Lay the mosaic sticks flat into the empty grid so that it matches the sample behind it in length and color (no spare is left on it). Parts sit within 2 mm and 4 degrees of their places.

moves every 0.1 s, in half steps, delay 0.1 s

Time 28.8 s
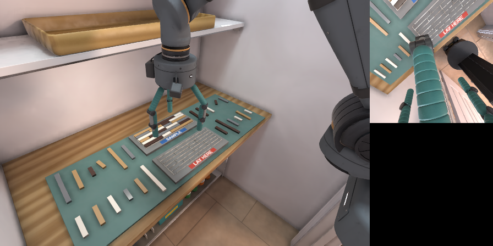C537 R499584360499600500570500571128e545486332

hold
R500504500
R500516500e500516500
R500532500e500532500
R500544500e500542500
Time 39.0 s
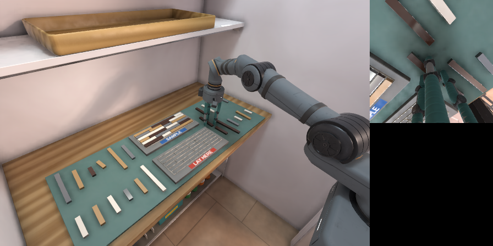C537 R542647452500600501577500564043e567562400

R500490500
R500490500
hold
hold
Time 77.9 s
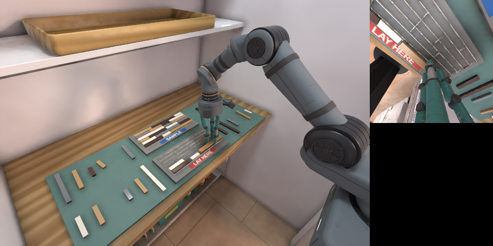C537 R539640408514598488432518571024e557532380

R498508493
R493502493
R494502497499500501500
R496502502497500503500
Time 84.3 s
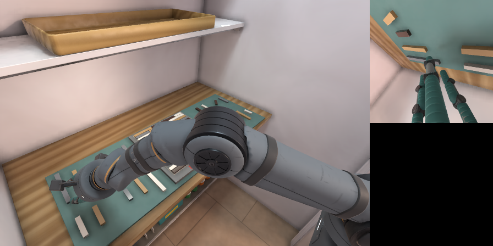C537 R420636338434570529564572471041e517550306

R468512484504518507500
R483506495503510503500
hold
hold
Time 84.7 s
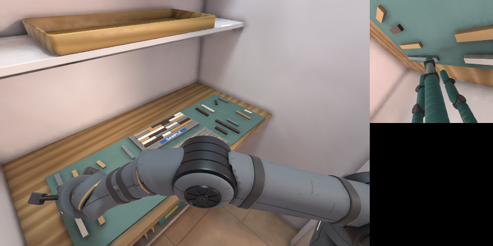C537 R415638334437567538558574465041e512559299

hold
hold
hold
R489508509499500499500
R481514518497500497500
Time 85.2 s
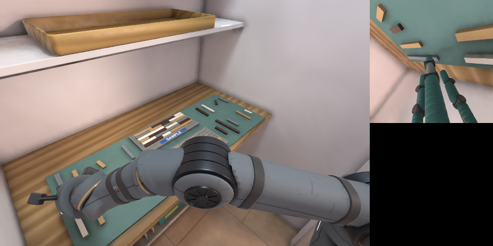C537 R415638334436567538558574465041e512560299

R477520525497500494500
R478518520497500494500
R488518510
R496516502
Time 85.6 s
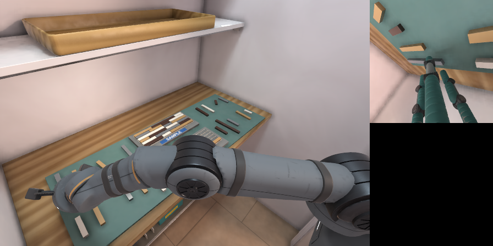C537 R410641339439570538560571464041e509566306

R499512499
R497508500500500500489
R503508500
R506508497500498500473
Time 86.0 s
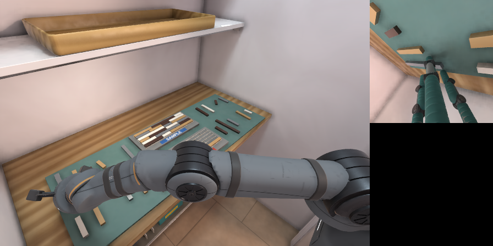C537 R410644339440570537560571463040e509570307

R503508494
hold
R501504501
hold
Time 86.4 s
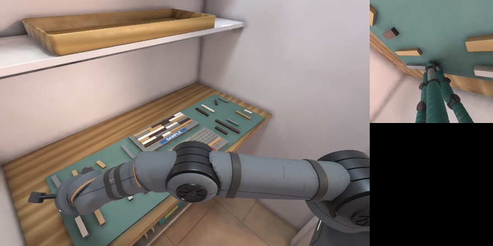C537 R410645338439570537560571464020e509570306

hold
hold
R501504501500502500504
Re500500508
hold
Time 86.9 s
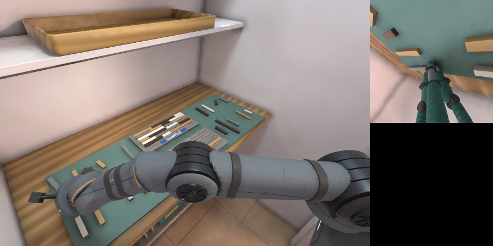C537 R410645338439570537560571464019e509570306

Re505502518
R506502503499496499500
R519496507499488499500
R536494506500478500500
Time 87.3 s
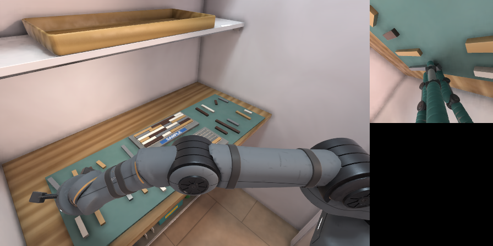C537 R411645339438570536561571465019e509569310

R550494506499470499500
R561500505497466497500
R564502508497464497500
R561500505497462500500
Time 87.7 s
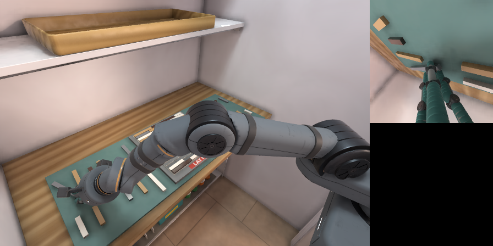C537 R422645340432570522567571480019e516557322

R561500505497462500500
R562500501499468499500
R563498491499478499500
R566498480499488499500
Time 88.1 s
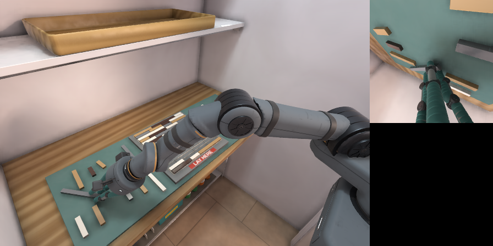C537 R436645341429570505570571496019e533558337

R569500477
R562500476500502500500
R549500475500512500500
R536498474500522500500e524490460
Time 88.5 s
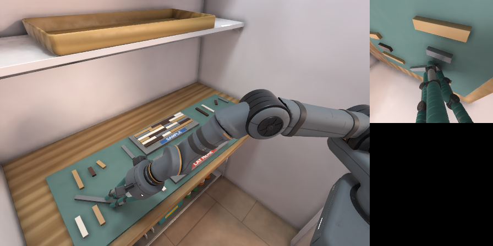C537 R450645336429570504570571497019e547557337

R528498474500532500500
R525498474500534500500
R526500472501534499500
R530500476501528499500
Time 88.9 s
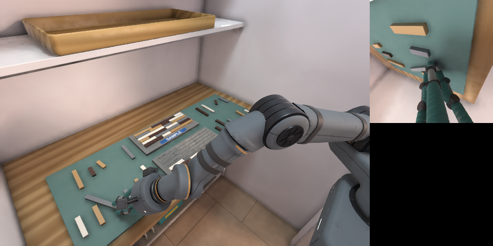C537 R457645330431570519567571481019e551555327

R535502481
R528502488500504500517
R511498497
hold
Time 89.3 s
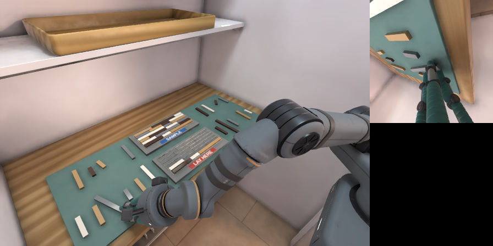C537 R463645327433570526565571475022e553554320

R497498500
R499496501
R499484501
R497474500499496499500
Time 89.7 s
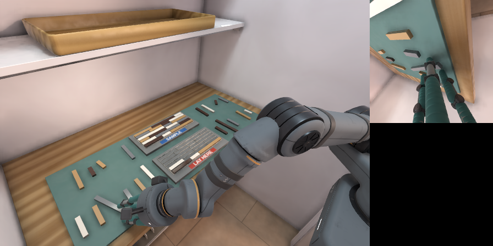C537 R463644327434570526565571475036e553553320

R497474500497490494500
R496478502498482490500
R494486503497474486503
R493494502495470485500
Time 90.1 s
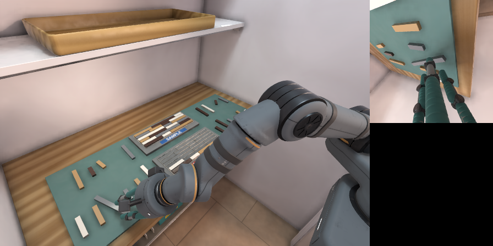C537 R462639327435574518571567481036e552546323

R492496503497468483500
R493498502497470483500
R493500502498474484500
R494500503501476487500
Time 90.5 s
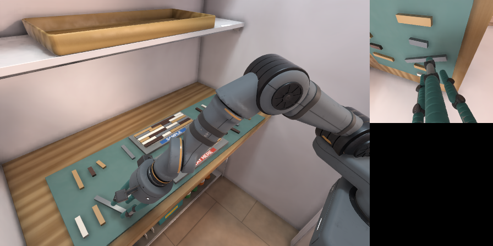C537 R461638328443582502582557497039e544536330

R496500504501478487500
R496502504501480490500
R496502502501482490500
R497500503501484490500
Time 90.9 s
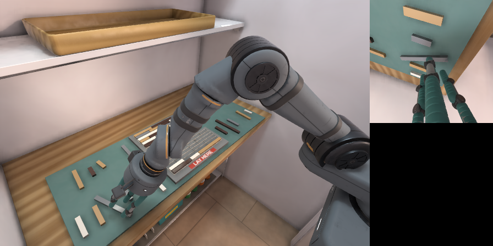C537 R459638328450586493585551512039e534529331

R497500500503480489500
R499504504504478487500
R500504508505476486500
R497502511507472484500
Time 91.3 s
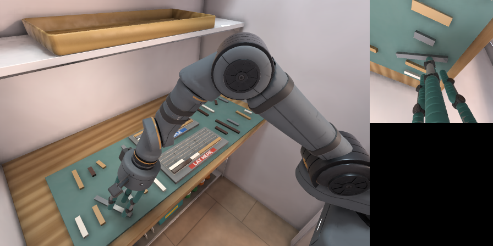C537 R459638328459590487586543527039e527528328

R496502510509470484500
R497504509509468484500
R496502507509468484500
R495500509511468486500
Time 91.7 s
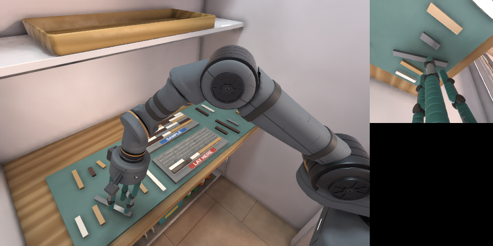C537 R458639330474595484582530549039e523533328

R493500507512468487500
R495502506511468488500
R495502506511468488500
R495502509512468490500
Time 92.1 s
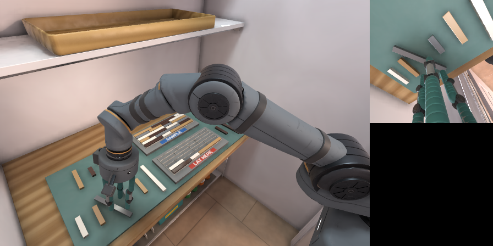C537 R457639331488599488570517570039e518541328

R495502506512468490500
R493502504515468490500
R493502504514474491500
R496502504508480494500
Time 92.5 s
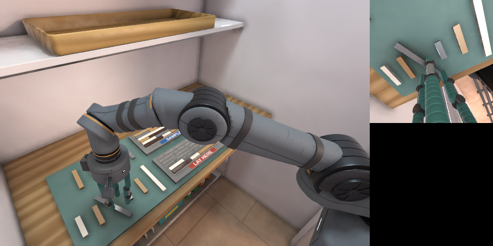C537 R455639333498600497551504586039e514551325

R499502504506488497500
hold
hold
R496520496500494500500
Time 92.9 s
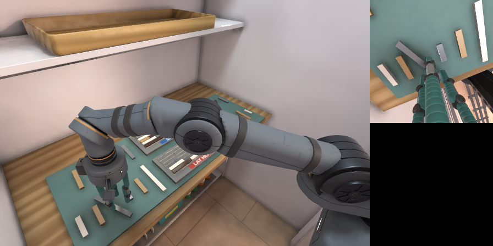C537 R455639333500600500545500589039e512556323

R496538493500488500500
R497536494
R497518497499498501480
R499506499
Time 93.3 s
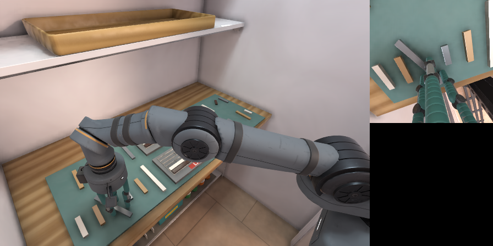C537 R454645332500600500540500592039e511560322

hold
hold
R499500499
hold
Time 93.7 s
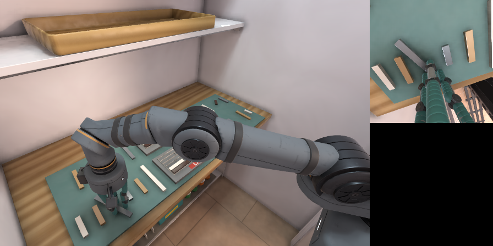C537 R454646332500600500540500592025e511561322

hold
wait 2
R500490503
R503478506500498500500
R516462515500492500500
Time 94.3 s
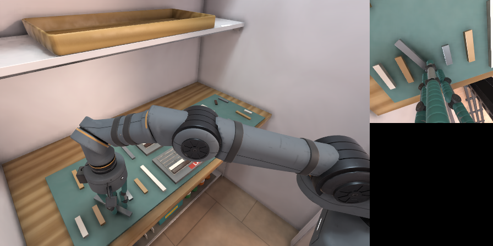C537 R454644332500600500540501592024e511560322

R531452529500484500500
R549458547497476500500
R565476562494470500500
R571488567493468499500
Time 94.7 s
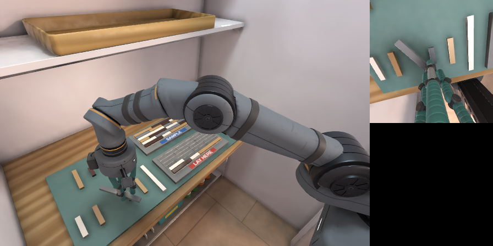C537 R462636340499600499526501597024e516546327

R573492569494466497500
R570496566494466497500
R570498566496466499500
R571498567496466499500
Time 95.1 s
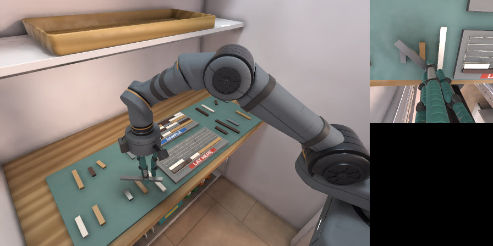C537 R478635355500600495500505600024e526535340

R573498569494466497500
R571500570496466496500
R570502569497468497500
R568502567497468497500
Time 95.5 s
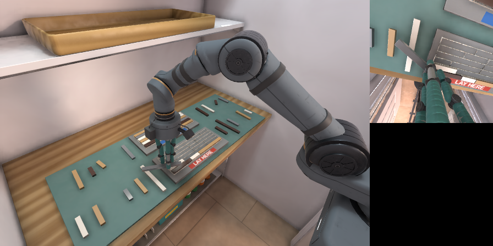C537 R494635371503600492474509596024e535531352

R571500567496466496500
R573502569496466496500
R571504570497466497500
R570506569497466497500
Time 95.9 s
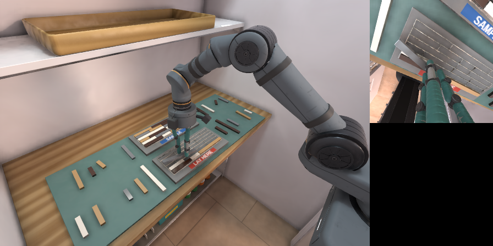C537 R509635386507599490450512586024e543530363

R567508566497468497500
R552514552497474497500
R536516534500482497500
R516512515501492499500
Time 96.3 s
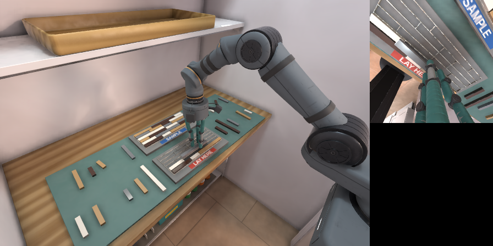C537 R523638399511599490433515573024e550532373

R503504503
R500500500500500500500
hold
hold
R501504499
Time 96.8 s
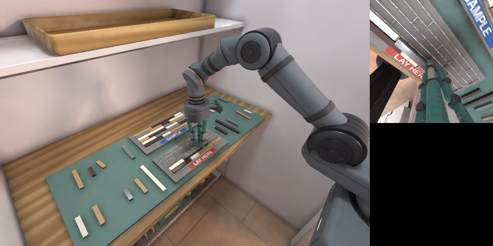C537 R524639400512599490432515571024e550532374

R503510497
R504514496
R504512496
R497508494
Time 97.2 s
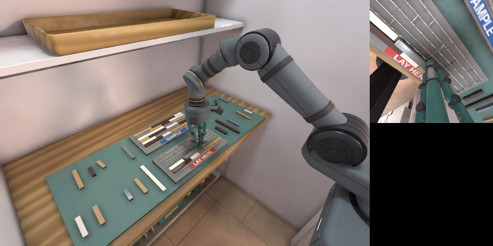C537 R524641399511599490432515571024e550533374

R493504493
R494502497499500501500
R497502500497500503500
R494502503
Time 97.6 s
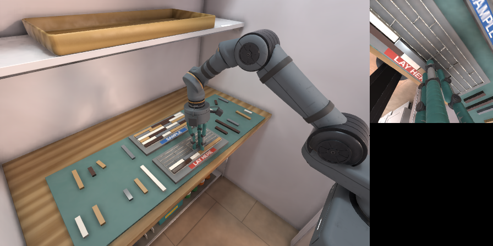C537 R524642399511599490431515571024e550534374

R495500506
R499500501504500507500
R501498499510500512500
R501498499510500510500
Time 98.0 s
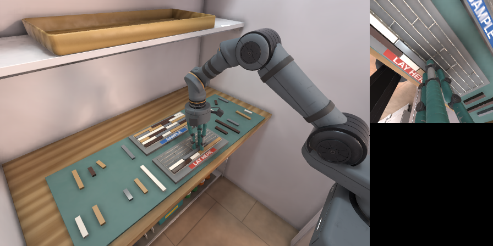C537 R524642399507599492431511572024e551533375

hold
hold
hold
R500500500500500500511
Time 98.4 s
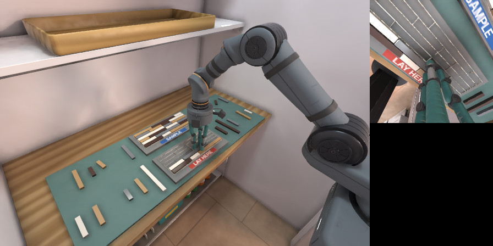C537 R524642399505600495431507572024e552530373

hold
hold
hold
hold
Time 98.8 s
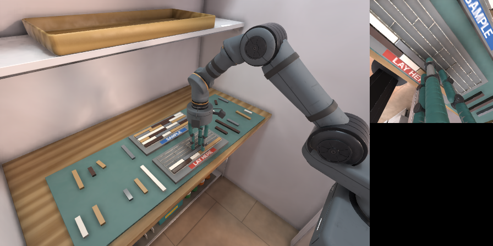C537 R524642399505600495431507572035e552530373

R500492500
R501484501
R501486501
hold
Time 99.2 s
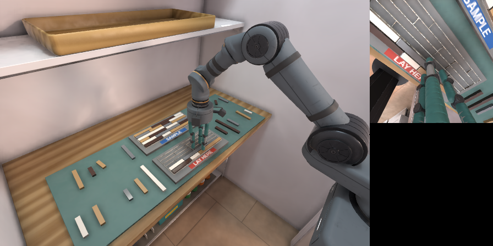C537 R524640399505600495431507572035e553529373

hold
hold
R504492507500508500503
R512484514500516500500
R520486522501526501500
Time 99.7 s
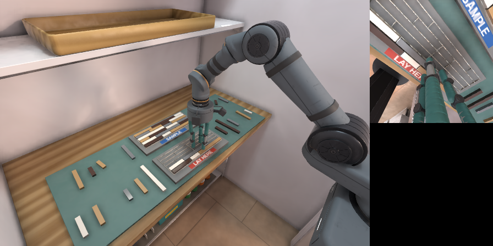C537 R524639400505600495432507573036e553528373

R525492529501534501500
R525496532501536501500
R525498532501536501500
R526498530500536500500
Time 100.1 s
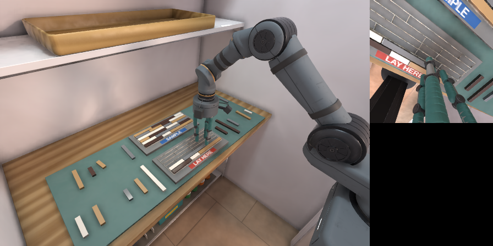C537 R529637406502600495451506587038e558527376

R526498530501536499500
R526500530503536500500
R528500532503536500500
R528500532503536500500
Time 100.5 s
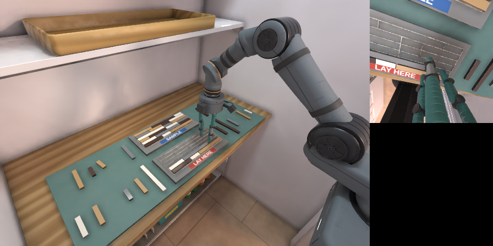C537 R535636412501600495478505597038e562527379

R526500530503536500500
R526500530501536501500
R528500532501536501500
R528502532501536499500
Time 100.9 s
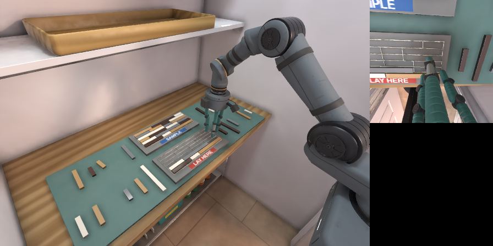C537 R541636419499600497506503600038e567527383

R526502530501536499500
R526502530501536499500
R526500533503536500500
R528502532503536500500
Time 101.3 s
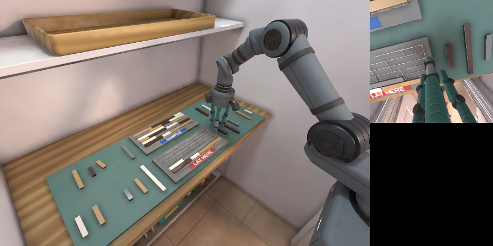C537 R547637426499600497533503594038e570528386

R528502532501536499500
R526504530503536497500
R525506529503534497500
R519510524501526499500
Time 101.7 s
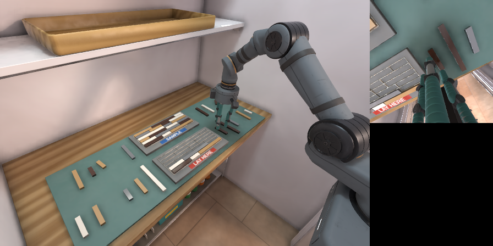C537 R553637433500600499558501581038e574530390

R515512517500518500500
R506508508
R501502501503502500500
hold
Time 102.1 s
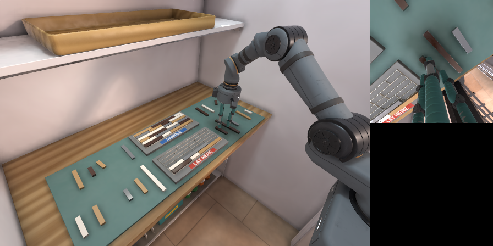C537 R556639437500600499570501572038e575533392

R499500499500500500500
hold
hold
R503518500
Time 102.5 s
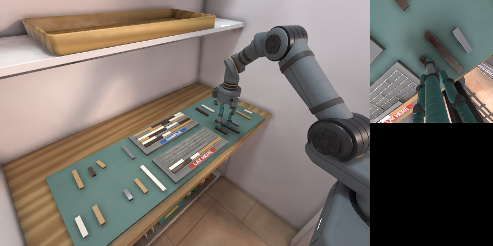C537 R556639437500600500570500572038e575533392

R503536500
R503534500500502500500
R501518501500502500481
R500506500
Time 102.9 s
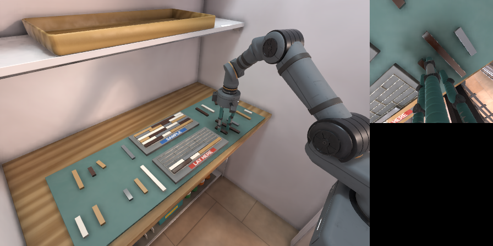C537 R557645437500600500570500571038e574536394

R499500499
hold
hold
hold
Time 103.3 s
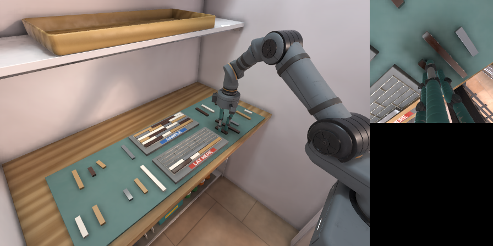C537 R557646437500600500570500571025e574536394

R500500500500500500494
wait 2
R500490500
R499478499500498500500
R497464494500492500500
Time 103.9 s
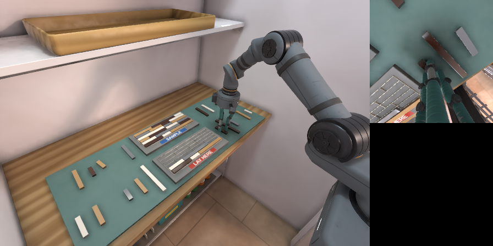C537 R557645437500600500570500571024e574536394

R494456492499484501500
R490462488497474500500
R487478485496466502500
R484490482496464502500
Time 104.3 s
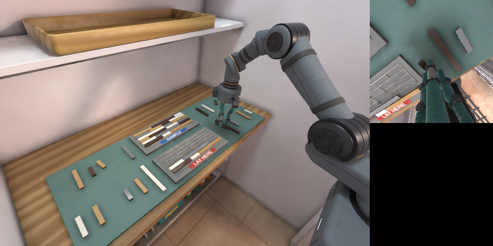C537 R555636435499600499561501579024e575531391

R487494482496464502500
R487496482496464502500
R487498482494464500500
R487500482496464499500
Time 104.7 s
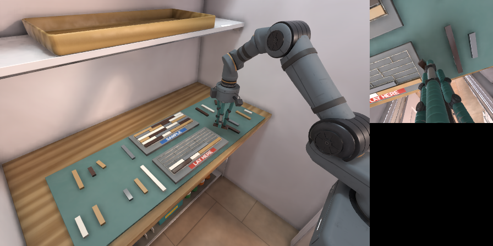C537 R552635431499600496537504593024e574530389

R487500482497464500500
R485498481497464500500
R487500482496464499500
R487500482496464499500
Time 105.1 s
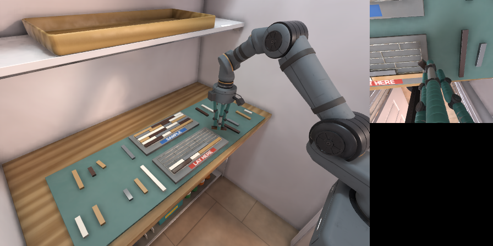C537 R549635427501600494509506599024e572530388

R487500482496464499500
R487500482496464499500
R487500482496464499500
R485502483496464499500
